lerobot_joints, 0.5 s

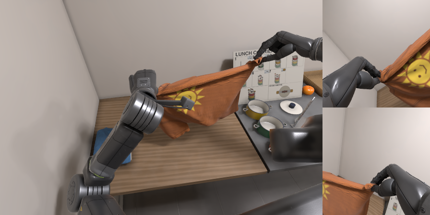R joints 109 82 -75 124 79 -49 56, 457 -261 448, 45 46 -76, 87 -2 50, 0, tips 15 39 126, 25 51 126, 7 52 126, -10 43 56, -22 42 51. L joints 62 24 -30 130 24 -97 38, 491 102 390, 57 -14 -81, -79 18 -59, 0, tips 13 -41 125, 25 -49 125, 6 -52 125, -10 -43 56, -22 -41 51. Torso joints 304. Base. Camera 26 193 764, 70 -18 -69, -29 -96 -4
{"right_j1.pos": 109.0, "right_j2.pos": 82.0, "right_j3.pos": -75.2, "right_j4.pos": 123.6, "right_j5.pos": 79.4, "right_j6.pos": -49.1, "right_j7.pos": 55.7, "right_grip.pos": 0, "right_thumb_x.pos": 15.1, "right_thumb_y.pos": 38.8, "right_thumb_z.pos": 125.5, "right_index_x.pos": 24.6, "right_index_y.pos": 51.2, "right_index_z.pos": 125.9, "right_middle_x.pos": 6.6, "right_middle_y.pos": 51.8, "right_middle_z.pos": 126.0, "right_ring_x.pos": -10.0, "right_ring_y.pos": 43.2, "right_ring_z.pos": 55.8, "right_little_x.pos": -21.9, "right_little_y.pos": 42.0, "right_little_z.pos": 50.9, "left_j1.pos": 61.5, "left_j2.pos": 24.1, "left_j3.pos": -29.8, "left_j4.pos": 129.7, "left_j5.pos": 24.0, "left_j6.pos": -97.3, "left_j7.pos": 37.8, "left_grip.pos": 0, "left_thumb_x.pos": 12.6, "left_thumb_y.pos": -40.6, "left_thumb_z.pos": 124.7, "left_index_x.pos": 24.8, "left_index_y.pos": -49.1, "left_index_z.pos": 125.4, "left_middle_x.pos": 5.6, "left_middle_y.pos": -52.2, "left_middle_z.pos": 125.4, "left_ring_x.pos": -10.0, "left_ring_y.pos": -43.2, "left_ring_z.pos": 55.7, "left_little_x.pos": -21.7, "left_little_y.pos": -41.4, "left_little_z.pos": 50.8, "t1.pos": 304.2, "forward.pos": 0.0, "left.pos": 0.0, "turn_left.pos": 0.0}

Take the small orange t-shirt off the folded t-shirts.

{"right_j1.pos": 104.5, "right_j2.pos": 86.6, "right_j3.pos": -77.1, "right_j4.pos": 132.5, "right_j5.pos": 71.7, "right_j6.pos": -46.3, "right_j7.pos": 61.6, "right_grip.pos": 0, "right_thumb_x.pos": 21.9, "right_thumb_y.pos": 86.0, "right_thumb_z.pos": 96.9, "right_index_x.pos": 17.4, "right_index_y.pos": 28.4, "right_index_z.pos": 113.7, "right_middle_x.pos": 3.6, "right_middle_y.pos": 30.0, "right_middle_z.pos": 111.5, "right_ring_x.pos": -10.1, "right_ring_y.pos": 43.4, "right_ring_z.pos": 55.6, "right_little_x.pos": -21.4, "right_little_y.pos": 41.8, "right_little_z.pos": 51.3, "left_j1.pos": 58.8, "left_j2.pos": 25.3, "left_j3.pos": -29.7, "left_j4.pos": 134.3, "left_j5.pos": 25.5, "left_j6.pos": -101.4, "left_j7.pos": 39.1, "left_grip.pos": 0, "left_thumb_x.pos": 21.5, "left_thumb_y.pos": -85.3, "left_thumb_z.pos": 97.5, "left_index_x.pos": 16.6, "left_index_y.pos": -27.9, "left_index_z.pos": 113.9, "left_middle_x.pos": 4.4, "left_middle_y.pos": -30.6, "left_middle_z.pos": 112.2, "left_ring_x.pos": -10.2, "left_ring_y.pos": -43.5, "left_ring_z.pos": 55.5, "left_little_x.pos": -21.2, "left_little_y.pos": -41.2, "left_little_z.pos": 51.0, "t1.pos": 304.3, "forward.pos": 0.2, "left.pos": -0.1, "turn_left.pos": 0.0}
